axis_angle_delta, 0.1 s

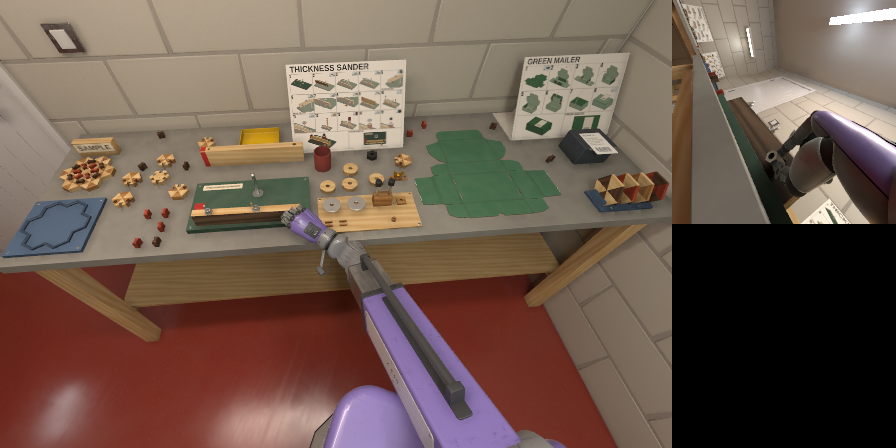R 523 528 45, 49 78 -40, -25 56 79, 0, tips 14 38 120, 18 59 122, 6 34 81, -8 30 73, -17 31 65. Base. Camera 25 196 781, 57 20 -80, 33 -94 0

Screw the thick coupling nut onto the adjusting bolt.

position: -0.5 -0.1 0.0; rotation: -0.95 -0.31 0.06 0.5; thumb: 0.7 2.6 -1.4; index: 0.4 -3.0 -1.4; middle: 0.0 -0.1 -0.4; ring: 0.0 -0.1 -0.4; little: 0.1 -0.1 -0.4
base: 0.0 0.0 0.0
